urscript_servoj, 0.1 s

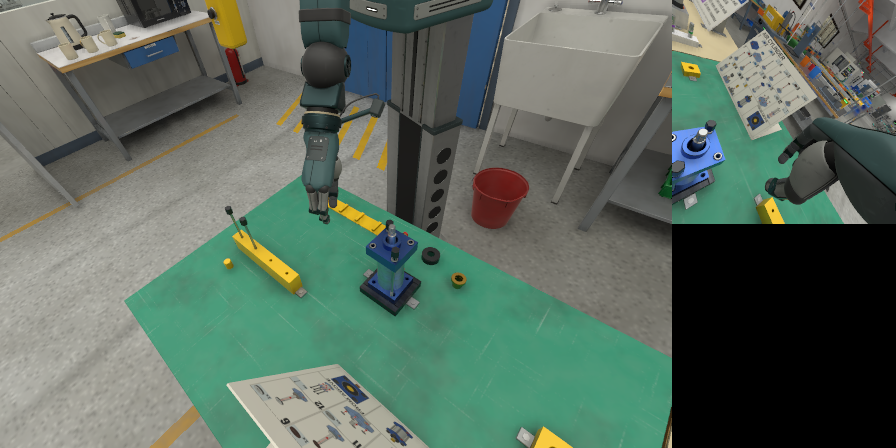R joints -46 53 106 -16 0, 443 420 247, 0 0 -100, 70 72 0, 14, tips 15 26 124, 15 68 125, 7 43 74. Torso joints 937. Base. Camera 581 817 645, -24 -65 -72, -89 45 -11
servoj([-0.8051, 0.9287, 1.8507, -0.2829, 0.0042])
rq_move(217)
set_thumb([0.015, 0.026, 0.124])
set_index([0.015, 0.068, 0.125])
set_middle([0.007, 0.043, 0.074])
set_torso([0.937])
set_base([0.000, 0.000, 0.0000])

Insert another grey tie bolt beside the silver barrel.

servoj([-0.7099, 0.9494, 1.8555, -0.3083, -0.0022])
rq_move(218)
set_thumb([0.015, 0.027, 0.124])
set_index([0.015, 0.068, 0.126])
set_middle([0.007, 0.043, 0.073])
set_base([0.000, 0.000, -0.0001])
